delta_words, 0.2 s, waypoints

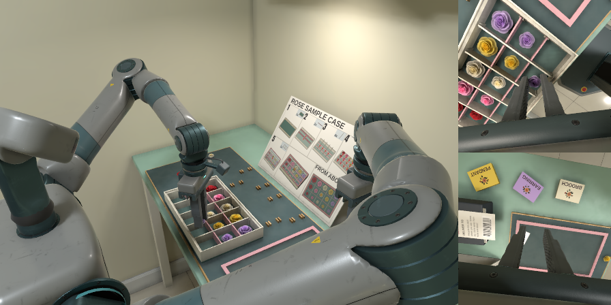R 264 554 583, 0 100 0, -89 0 -46, 34. L -112 643 763, 0 100 1, -31 1 -95, 23. Base. Camera 727, -2 49 87, 100 5 0

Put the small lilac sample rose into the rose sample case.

R near 1 tipaway 0 L right 17 down 14 near 42 tipaway 0 close 8 B500500500
